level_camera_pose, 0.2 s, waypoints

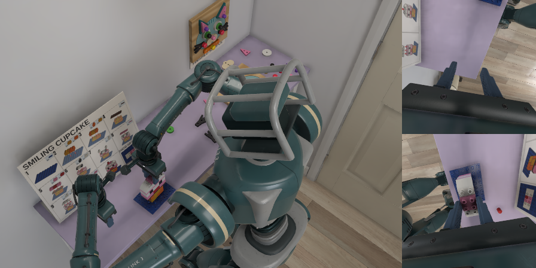R -166 1192 688, -1 100 0, -78 0 62, 31. L -304 1174 531, 0 100 0, 78 0 -63, 50. Base. Camera 1322, 0 81 59, 100 0 0
R459798422499600500422500562031 L424794383500600500578500437050 B500500500

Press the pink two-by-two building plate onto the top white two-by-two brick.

R459799422500600500422500562000 L424794383500600500578499437050
